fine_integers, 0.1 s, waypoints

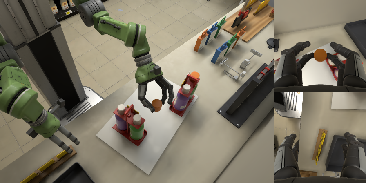R 452 -256 137, 5 7 -100, 99 13 6, 126, tips 18 -74 147, 18 74 147, -18 74 147, -18 -74 147. L 669 48 222, 71 -29 -64, -38 -93 0, 53, tips 18 34 146, 18 -35 146, -18 -23 146, -18 24 146. Base. Camera 831 -274 806, -36 44 -82, 76 65 2
45180,-25555,13679,-20592,-23577,-1297,12610,1843,-7384,14667,1842,7365,14673,-1842,7365,14673,-1842,-7366,14673,66938,4770,22166,26602,-5185,12405,5308,1820,3446,14648,1842,-3462,14645,-1842,-2332,14568,-1842,2442,14607,0,0,0

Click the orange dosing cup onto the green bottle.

45295,-25592,13620,-20598,-23584,-1320,12610,1843,-7381,14669,1842,7362,14675,-1842,7362,14675,-1842,-7362,14675,65720,613,24586,27799,-2251,12953,5301,1819,3427,14611,1842,-3469,14653,-1842,-93,13706,-1842,139,13718,49,-52,-1
